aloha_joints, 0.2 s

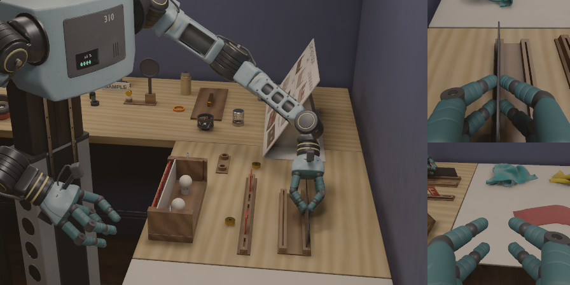R joints -24 34 27 122 74 -62 51, 451 -319 207, 67 47 -57, 57 -82 0, 24, tips 19 -20 131, 19 20 131, -19 20 131, -19 -20 131. L joints 44 36 -56 54 105 -48 17, 611 212 55, 37 -61 -70, -86 -51 -1, 0, tips 18 7 131, 19 -9 131, -19 -8 131, -19 7 132. Torso joints 788. Base. Camera 1214 -1018 895, -53 73 -44, 80 59 1
[0.775, 0.633, -0.980, 0.935, 1.825, -0.830, 0.301, 0.00, 0.018, 0.007, 0.131, 0.019, -0.009, 0.131, -0.019, -0.008, 0.131, -0.019, 0.007, 0.132, -0.413, 0.591, 0.463, 2.137, 1.299, -1.086, 0.889, 0.22, 0.019, -0.020, 0.131, 0.019, 0.020, 0.131, -0.019, 0.020, 0.131, -0.019, -0.020, 0.131, 0.788, 0.000, 0.000, 0.000]

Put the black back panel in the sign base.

[0.783, 0.665, -0.991, 0.994, 1.815, -0.829, 0.349, 0.00, 0.018, -0.006, 0.124, 0.019, 0.015, 0.117, -0.019, 0.015, 0.118, -0.019, -0.018, 0.117, -0.415, 0.590, 0.463, 2.138, 1.299, -1.085, 0.887, 0.22, 0.019, -0.021, 0.131, 0.019, 0.020, 0.131, -0.019, 0.020, 0.131, -0.019, -0.020, 0.131, 0.788, 0.000, 0.000, 0.000]
